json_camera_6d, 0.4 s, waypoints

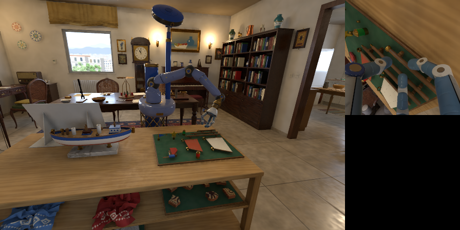R 257 78 1235, -49 86 -16, 85 51 13, 29, tips 0 -28 146, 17 10 146, -16 10 147. Base. Camera 507, 2 -95 -31
{"arm": {"position": [0.257, 0.078, 1.235], "rotation": [-0.190, 0.072, 0.979, 0.851, 0.509, 0.128], "gripper": 0.029, "thumb": [0.000, -0.028, 0.146], "index": [0.017, 0.010, 0.146], "middle": [-0.016, 0.010, 0.147]}, "base": [0.000, 0.000, 0.000]}

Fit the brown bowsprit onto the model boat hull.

{"arm": {"position": [0.239, 0.110, 1.223], "rotation": [-0.182, 0.070, 0.981, 0.851, 0.511, 0.122], "gripper": 0.029, "thumb": [0.000, -0.028, 0.146], "index": [0.017, 0.009, 0.146], "middle": [-0.016, 0.010, 0.147]}, "base": [0.000, 0.000, 0.000]}
